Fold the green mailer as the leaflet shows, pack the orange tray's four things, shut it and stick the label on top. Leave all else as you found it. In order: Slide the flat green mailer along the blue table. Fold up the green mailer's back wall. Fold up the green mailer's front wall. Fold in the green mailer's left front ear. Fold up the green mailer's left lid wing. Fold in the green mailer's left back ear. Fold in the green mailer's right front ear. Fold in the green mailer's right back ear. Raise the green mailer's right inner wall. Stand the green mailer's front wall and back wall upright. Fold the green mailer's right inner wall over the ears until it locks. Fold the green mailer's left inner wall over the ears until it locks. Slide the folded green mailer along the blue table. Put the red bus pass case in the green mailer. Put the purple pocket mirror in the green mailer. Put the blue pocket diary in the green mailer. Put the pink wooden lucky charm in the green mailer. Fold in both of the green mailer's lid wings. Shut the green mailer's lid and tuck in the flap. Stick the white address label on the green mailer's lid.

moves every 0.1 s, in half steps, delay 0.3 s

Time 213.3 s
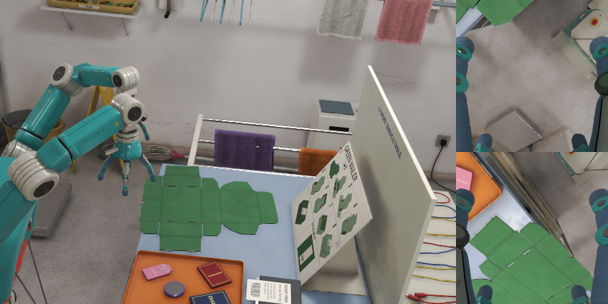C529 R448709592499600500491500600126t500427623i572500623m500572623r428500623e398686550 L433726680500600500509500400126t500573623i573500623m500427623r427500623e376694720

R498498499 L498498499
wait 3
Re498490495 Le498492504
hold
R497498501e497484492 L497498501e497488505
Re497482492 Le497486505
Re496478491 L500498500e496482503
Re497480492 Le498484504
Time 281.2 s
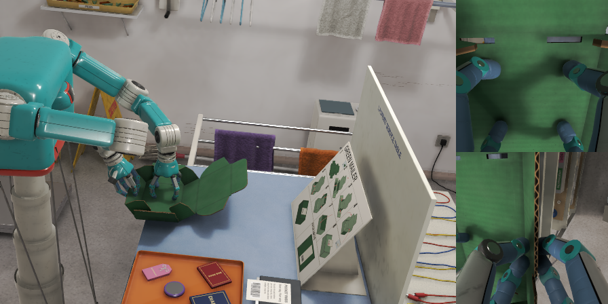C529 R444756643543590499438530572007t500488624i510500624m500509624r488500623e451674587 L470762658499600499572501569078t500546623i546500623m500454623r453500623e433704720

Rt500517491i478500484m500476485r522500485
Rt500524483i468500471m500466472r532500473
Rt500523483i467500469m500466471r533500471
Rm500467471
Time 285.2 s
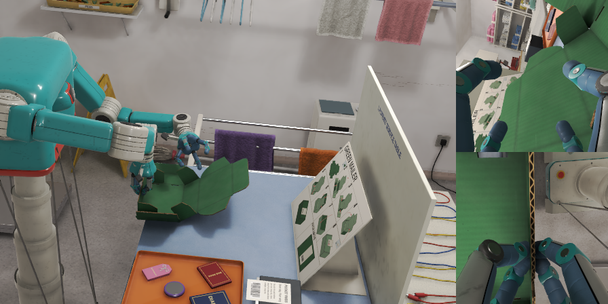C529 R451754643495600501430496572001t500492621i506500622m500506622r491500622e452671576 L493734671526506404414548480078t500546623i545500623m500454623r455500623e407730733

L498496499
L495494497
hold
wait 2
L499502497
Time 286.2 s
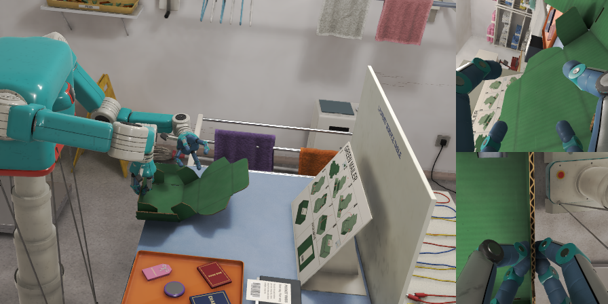C529 R451754643495600501431496572001t500492621i506500622m500506622r491500622e452671576 L492735670526507404415548480078t500546623i545500623m500454623r455500623e407730733

L489514486501502498500
Ri470501474m500467469r532501473 L485512490501504494500
R500504500 L479510494504504488500
L471508499505508485500
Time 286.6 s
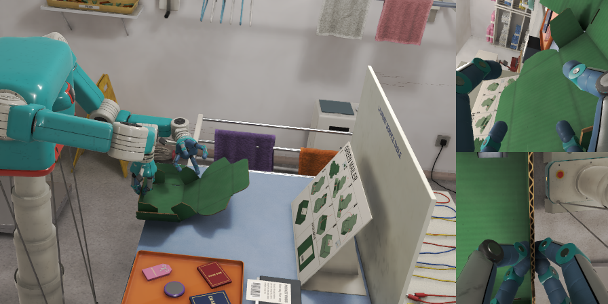C529 R452754644494600501431495572001t500492621i506500622m500506622r491500622e452671577 L491738667526507404415549481078t500546623i545500623m500454623r455500623e406731731

L465506502505512482500r496500500
L462504503502516487500
L460504504501520494500r493500500
L460504509503520499500r492500500
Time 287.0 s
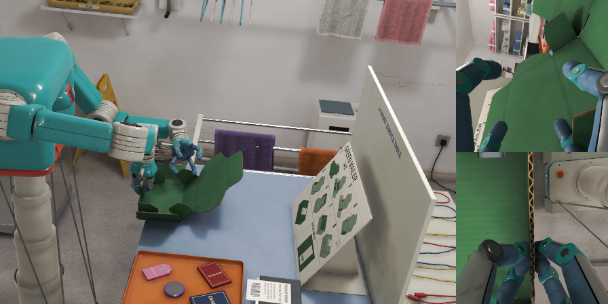C529 R452754644494600501431495572001t500492621i506500622m500506622r491500622e452671577 L486738666521506403421560487078t500546623i545500623m500454623r459500623e403732731

L460506509501520503500r491500500
L460508509500520504500r490500499
L461512507500518504500r490500499
L468516506500512500500r489500499
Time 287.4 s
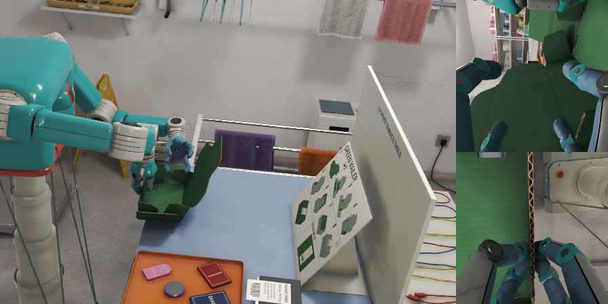C529 R452754644494600501431495572001t500492621i506500622m500506622r491500622e452671577 L478738667508507401424565499078t500546623i545500623m500454623r459500624e403732734

L473518504499508497500r488500499
L482518504498504495500
L487518503500502491500r487500499
Ri470501474m500466468r531501473 L490522502501502494500r487500499
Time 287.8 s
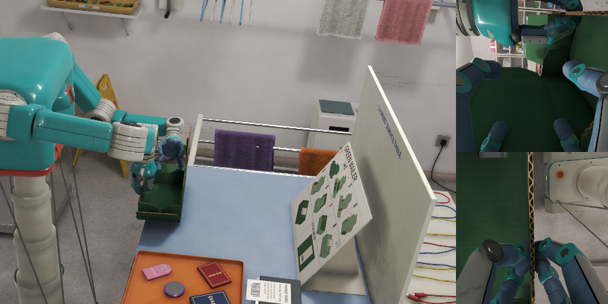C529 R452754644494600501431495572001t500492621i506500622m500506622r491500622e452671577 L471739668498507400426567506078t500546623i545500623m500454623r458500623e401733735

L492524503501500498500r487500499
L494526504500500500500r487500499
Lt500505500r486500499
Lt500508500
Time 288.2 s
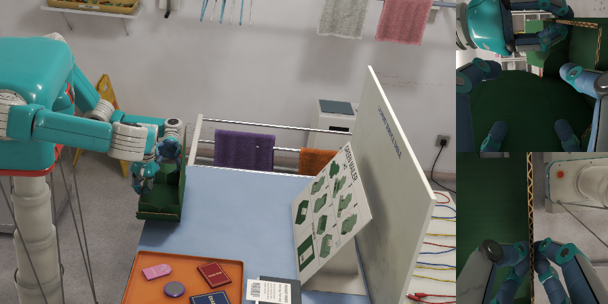C529 R452754644494600501431495572001t500492622i506500622m500506622r491500622e452671577 L470740668498507400432573506074t500542623i545500623m500454623r457500623e400733735

L496524503t500509500r485500499
Lt500510500
Lt500512500r484500498
Lt500513500
Ri471501475r531501473 Lt500514499r484500498
Lt500514499r483500498
R502498501500500500500 Lt500515499
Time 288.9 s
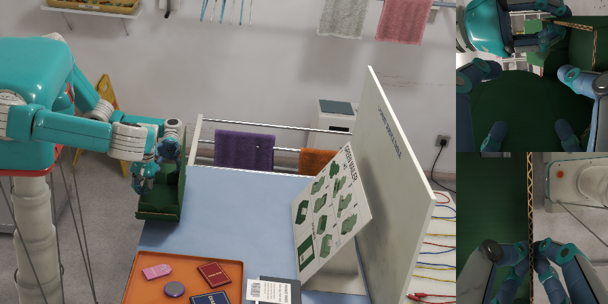C529 R452754644494600501431495572001t500492622i506500622m500506622r491500622e452672577 L470740668498507400433574506073t500540623i545500623m500454623r456500624e400733735

Lt500515499
Lt500516499r483500497
hold
Lt500516499r483500497
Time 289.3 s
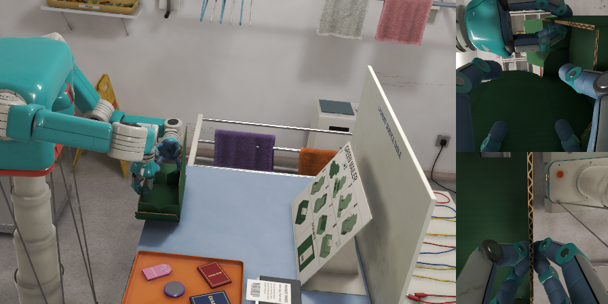C529 R452754644494600501431495572001t500492622i506500622m500506622r491500622e452672577 L470740668498507400432573506074t500542623i545500623m500454623r456500624e400733735

Rt500512493i483501489m500480486r518501488 Lt500516498r482500497
Rt500499500i499500500m500499500r501500500 L493528505t500517498
Rt500498500i501500500m500501500r498500500 L491528504
Rt500498500i502500500m500503500r497500500 Lr483500498
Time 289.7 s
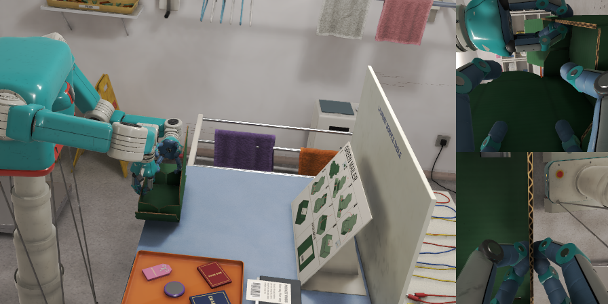C529 R452754644494600501431495572001t500492622i506500622m500506622r491500622e452672577 L470739668498507400433574506076t500544623i545500623m500454623r455500623e400733735

Rt500497499i503500499m500503499r497500499 Lt500516498
Rt500492500i510500500m500510500r492500500
Rt500481500i521500499m500521500r481500500 Lt500517498
Rt500484501i521500500m500520500r484500501
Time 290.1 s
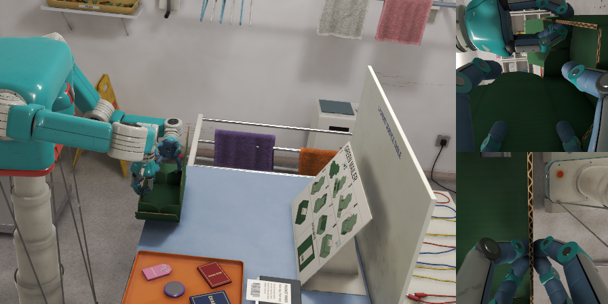C529 R452754644494600501431495572007t500489622i509500623m500509622r489500622e452672577 L470739668498507400433574506077t500545623i545500623m500454623r454500623e400733735

Rt500490501i513500501m500513501r489500501
Rt500498501i505500501m500505501r496500501 Lr485500498
Ri500500501m500500501
Ri499500500
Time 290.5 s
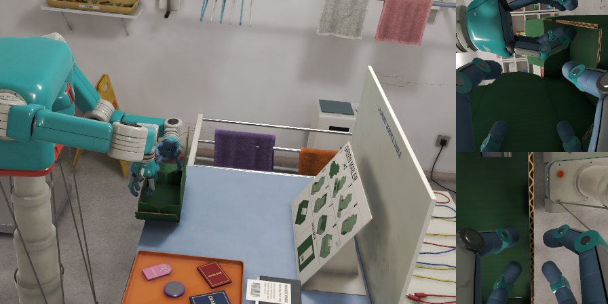C529 R452754644494600501431495572042t500472623i528500622m500527622r473500623e452672577 L470739668498507400433574506078t500545623i545500623m500454623r453500623e400733735

L491530504
Lr486500498
R500500500 Lt500517499
R500502500
R498494499498500499500
R498480499 Lr487500498
R500462496502500501500
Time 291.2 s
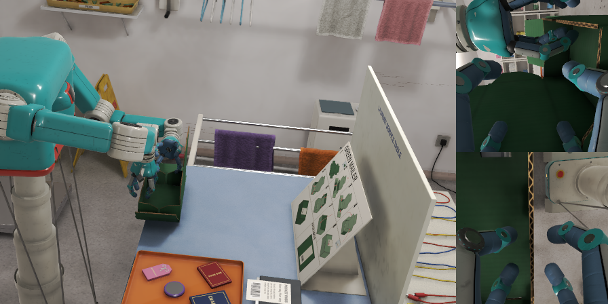C529 R452754644494600501431495572042t500472623i528500623m500528623r472500623e452672577 L470739668498507400433574506078t500546623i545500623m500454623r453500623e400733735

R503450486506500501500 Lt500516498
R506444467513500497500
R507448443522500496500 Lr487500499
R511452420531500496500 Lr488500499
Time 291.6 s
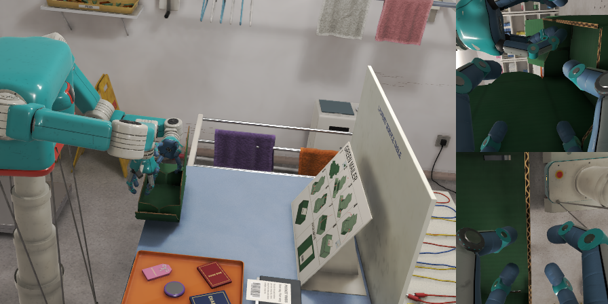C529 R452747642495600503431494572042t500472623i528500623m500528623r472500623e452668573 L470739668498507400433574506079t500546624i545500623m500454623r454500623e400733735

R516456407537500494500
R520464403540500496500e428486349 Lt500516497
R523480402540500496500e415496363
R531496399541500498500e408508381
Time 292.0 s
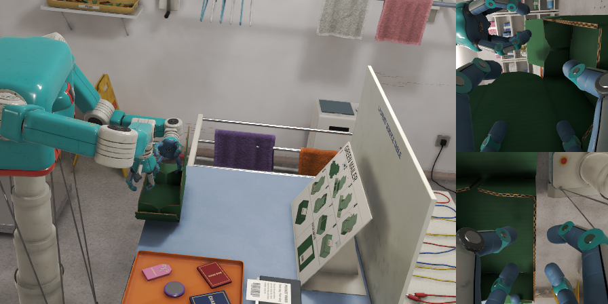C529 R454737627498597524431482570042t500472623i528500623m500528623r472500623e445662546 L470739668498507400432573506079t500546624i545500623m500454623r454500624e400733735

R535508396541500498500 Lt500516498r488500498
R538514398541500498500
R536518402541498498500
R533526413537498498500 Lr488500498
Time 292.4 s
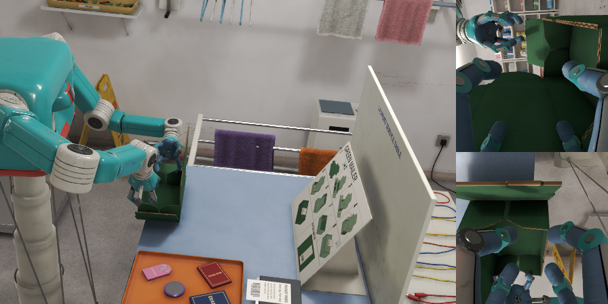C529 R460735607500585552431462561042t500472623i528500623m500528623r472500623e425663521 L470739668498507400432573506078t500545623i545500623m500454623r454500624e400733735

R525536437528500498500
R516548463518500500500 Lt500517498
R506556492509498500500
R503552513504498500500e511536514
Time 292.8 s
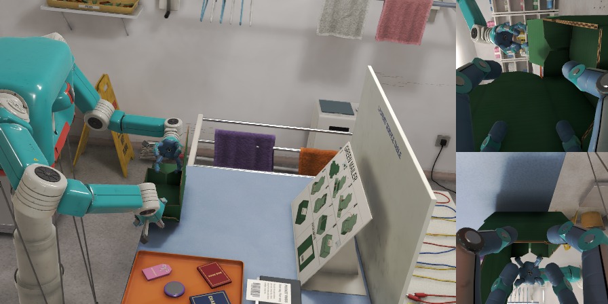C529 R467740589501568573430448550042t500472623i528500623m500528623r472500623e413674512 L470739668498507400432573507078t500545623i545500623m500454623r455500623e400733735

R501536525503500499500
R502514537504500500500t500492500i508500500m500508500r492500500
R501496543507500499500t500488500i512500500m500512500r488500500
R502480548510500498500
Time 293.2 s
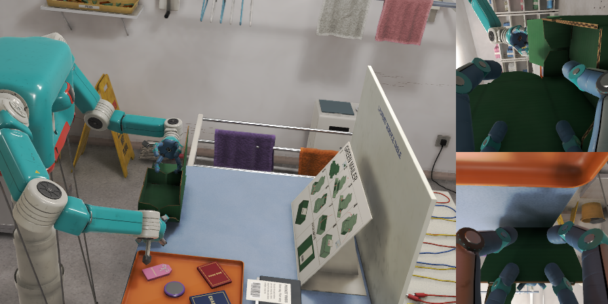C529 R468750590500564577430446546042t500472623i528500623m500528623r472500623e414682514 L470739668498507400432573506078t500545623i545500623m500454623r455500623e400733735

R501474552511500501500
R501474556509500500500
R503478555i501500500e521498515
R502482548503500499500e523496516 Lt500518498
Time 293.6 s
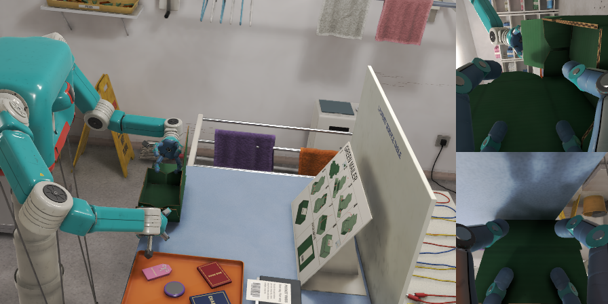C529 R468748600500559581430443542064t500461623i539500623m500538623r462500623e416685517 L470739668498507400432573506078t500545623i545500623m500454623r455500623e400733735

R501488534e515494510 Lr487500499
R500494518
R500496509
hold
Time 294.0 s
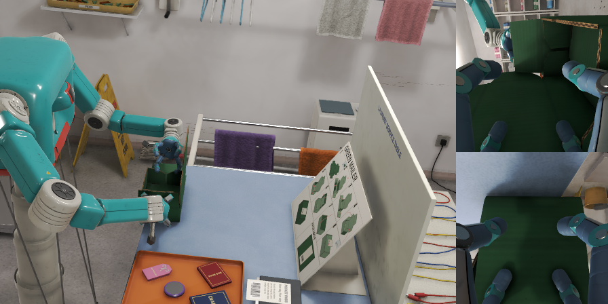C529 R468744609501557582430442541065t500461623i540500623m500539623r461500623e420684520 L470739668498507400432573506078t500546623i545500623m500454623r455500623e400733735

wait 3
Lt500517498
Lr488500498
hold
Rr499500499
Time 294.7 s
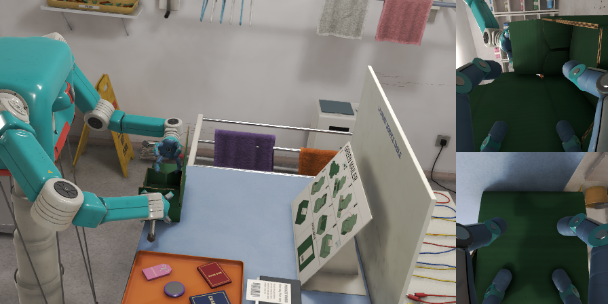C529 R468744610501557582430442541065t500461623i540500623m500539623r461500623e421684520 L470739668498507400432573506078t500546623i545500623m500454623r455500623e400733735

Lr488500499
hold
L500498500500500500500
Rm500501500r500500501
L499504502
R499498502 Lt500506499r497500499
Lt500503500r499500499
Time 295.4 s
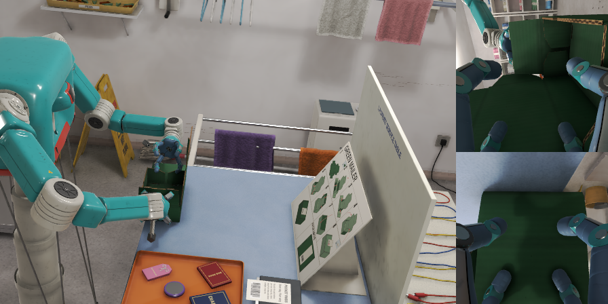C529 R468744611501557582430442541065t500461623i540500623m500539623r460500623e421684520 L471738668498508400433574507088t500555622i545500623m500454623r447500623e401733735

L500498500500500500500t500501500r500500499
Lt500499501r501500500
Lt500497501r502500500
Lt500495501r503500501
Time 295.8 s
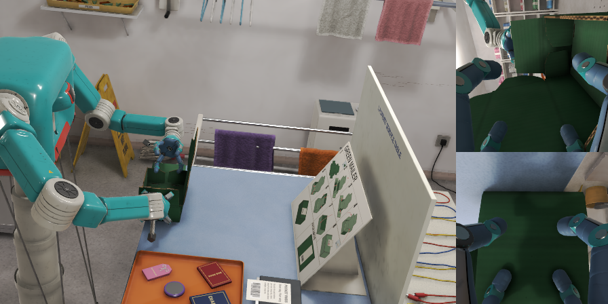C529 R468744611501557582430442541066t500461623i540500623m500540623r460500623e421684520 L471738668498508400433574507089t500556623i545500623m500454623r448500622e401733735

L498498499500500500500t500494500r504500500
Lt500494500r504500500
Lt500495500r504500500
Lt500496500r503500501
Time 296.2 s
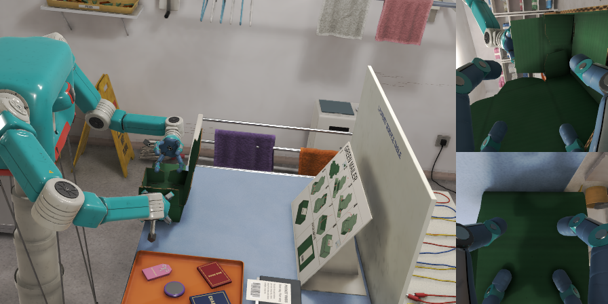C529 R469744611501557582430442541066t500461623i540500623m500540623r460500623e421684520 L471737668498508400433574507084t500551624i545500623m500454623r450500623e401733735

Lt500499500i503500500m500498500r501500501
R497498505 L494514504498500504500
R498500513 L486534506499498506500i502500500r499500500
R498504526497500501500 L484538505500498509500t500503499
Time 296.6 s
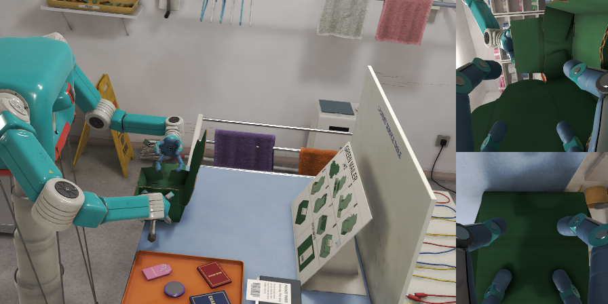C529 R469744611501557582430442541066t500461623i540500623m500540623r460500623e421684520 L471737668498508400433574507079t500546623i545500623m500454623r454500623e401733735

R501510538493500501500 Lt500509499r493500499
R503512542484500501500 L494526504501500507500t500513500r487500500
R503516542475500501500 Lt500514500r482500500
R504516536469500500500e561440549 Lt500516500r479500499
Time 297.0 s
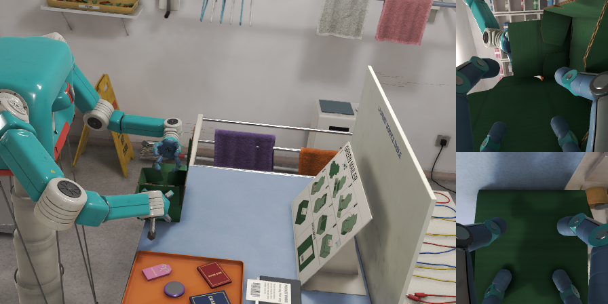C529 R468745616501559581430442542066t500461623i540500623m500540623r460500623e424684523 L469740668498507400431573506073t500538622i547500623m500452623r466500623e399734735

R503514530464500500500m500499500 L499518506502500505500t500517500r477500499
R503512521459500502500 Lt500518500r474500498
R502514514456500502500r500500499 Lt500516499r473500497
R504514511454500502500 Lt500517499r471500496
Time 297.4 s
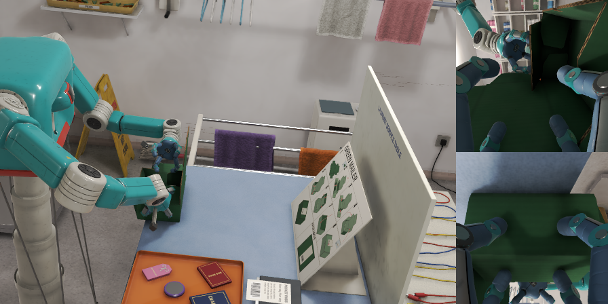C529 R468748622500574567430452553066t500461623i540500623m500540623r460500623e436673532 L469740668498507400431572506077t500543623i547500623m500452623r464500623e399734735

R503516508455500500500m500499501 Lr471500495
R504516506455500500500e535458585 Lt500516499r471500495
R504516504455502500500r500500501 Lt500516499r471500494
R504516504455502500500 L501526507502500505500r470500494
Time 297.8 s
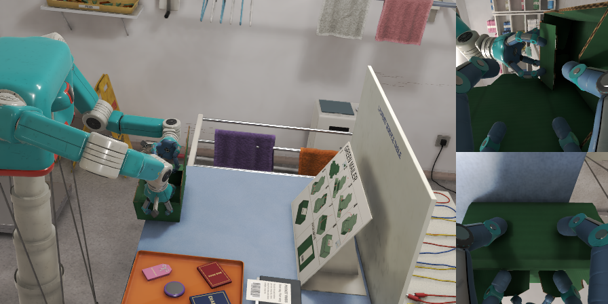C529 R468751624500591541430470565067t500461623i540500623m500541623r460500622e445661548 L469739668498506400431572506080t500546623i547500623m500452623r459500624e399734735

R504518504457500501500t500502500i498500500m500499500r500500501 Lr470500494
R503522499465500502500t500505500i495500500m500499500 Lt500516499r474500495
R501524494474500503500t500505500m500499500r501500500 Lt500501500i491500499m500509499r501500499
R501528489482500500500t500502499i498500499m500498500 Lt500491499i481500497m500519497r517500497
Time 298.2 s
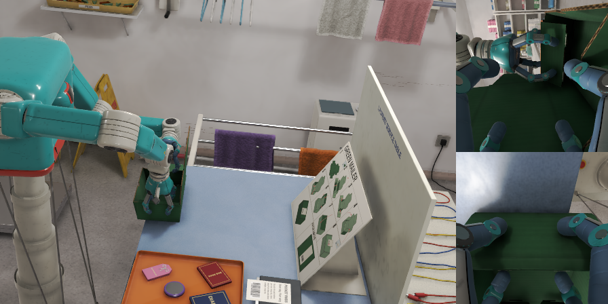C529 R468753626500599513430491571069t500461623i540500623m500543623r458500623e450656565 L468739668499506400431572505081t500547623i547500623m500452623r454500623e399734735

R502534487t500511497i485500496m500484498r516500498 Lt500482497i471500493m500529493r529500493
R503534486492502494500t500520494i473500491m500470494r528500494 Li481500495m500520496r518500496
R505534482492502485500t500525491i466500486m500462489r535500489 Lt500497500i497500500m500503501r500500501
R507534481491500478500i467500487r534500489 Lt500506502i511500504m500490504r487500505
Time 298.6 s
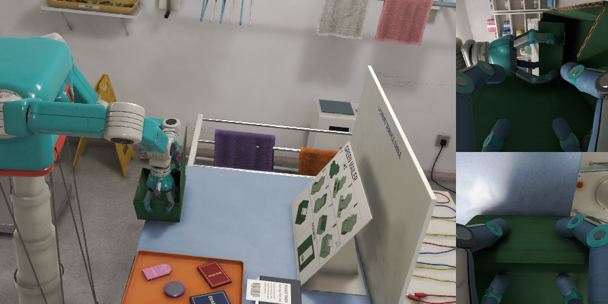C529 R468754626501600503430499571070t500462623i538500623m500546622r458500621e451655570 L469741669498507400431572506056t500538622i532500621m500468621r471500620e399734735

R513534479490500470500r534500489e503496530 Lt500510502i515500504m500485504r483500504
R515534479489502465500r530500490e503500533 Lt500511502i514500503m500487503r486500503
R518536478487502460500 Lt500511501i510500501m500490501r489500501
R520538479486502457500 Lt500511502i507500501m500492501r492500501
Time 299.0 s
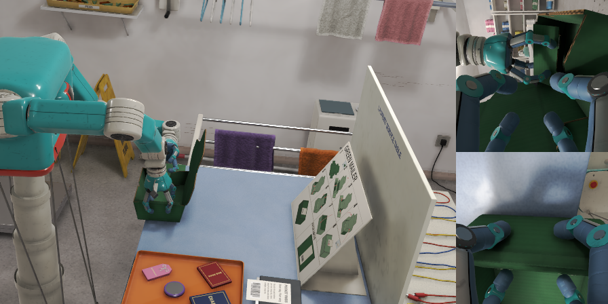C529 R469754626515599505431507572068t500465623i535500621m500546620r466500621e451652571 L468742669498507400430571506050t500532622i532500622m500468622r469500622e399734735

R522538478484502456500 Lt500511501i505500500m500494500r494500500
R507502499500500504500m500461494r519500492 L507502499
Rm500462495r515500494
hold
